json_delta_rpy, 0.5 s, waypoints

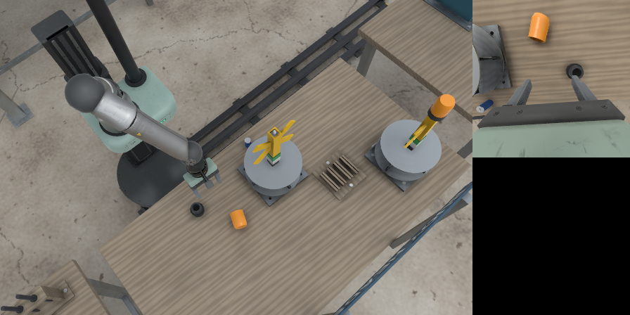R 487 83 837, 23 -1 -97, -5 -100 0, 80. Base. Camera 958 -67 2178, -34 21 -92, 64 76 -7

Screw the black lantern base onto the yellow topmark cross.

{"arm": {"position": {"x": -1.7, "y": -75.0, "z": -86.7}, "rotation": {"roll": 0.7, "pitch": 13.1, "yaw": -0.3}}}
